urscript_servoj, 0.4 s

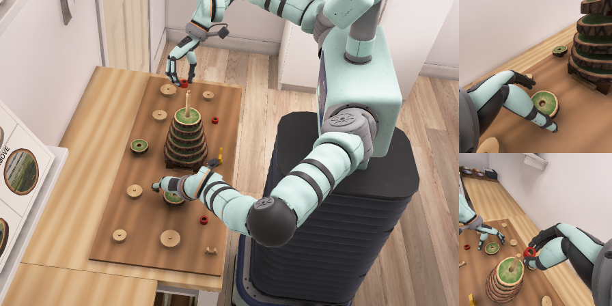R joints 91 51 -59 110 101 -75 81, 471 16 296, -18 31 -93, 87 49 0, 19, tips 13 23 105, 20 55 106, 5 54 106. L joints 73 78 -95 120 37 -29 105, 460 197 55, -5 -40 -91, -99 13 0, 81, tips 13 10 104, 18 -88 105, 4 -88 106. Torso joints 240. Base. Camera 347 1019 1083, -2 -69 -72, -99 -8 10
servoj([1.5872, 0.8826, -1.0249, 1.9163, 1.7622, -1.3011, 1.4064]) # right
rq_move(196) # right
set_thumb([0.013, 0.023, 0.105]) # right
set_index([0.020, 0.055, 0.106]) # right
set_middle([0.005, 0.054, 0.106]) # right
servoj([1.2796, 1.3628, -1.6648, 2.0941, 0.6404, -0.5064, 1.8408]) # left
rq_move(0) # left
set_thumb([0.013, 0.010, 0.104]) # left
set_index([0.018, -0.088, 0.105]) # left
set_middle([0.004, -0.088, 0.106]) # left
set_torso([0.240])
set_base([0.000, 0.000, 0.0000])

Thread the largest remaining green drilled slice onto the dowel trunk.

servoj([1.5860, 0.8842, -1.0239, 1.9164, 1.7624, -1.3005, 1.4050]) # right
rq_move(202) # right
set_thumb([0.013, 0.025, 0.104]) # right
set_index([0.020, 0.053, 0.105]) # right
servoj([1.2810, 1.3580, -1.6632, 2.0940, 0.6432, -0.5124, 1.8437]) # left
set_thumb([0.013, 0.010, 0.103]) # left
set_index([0.017, -0.088, 0.105]) # left
set_middle([0.004, -0.088, 0.105]) # left
set_base([0.000, 0.000, -0.0001])
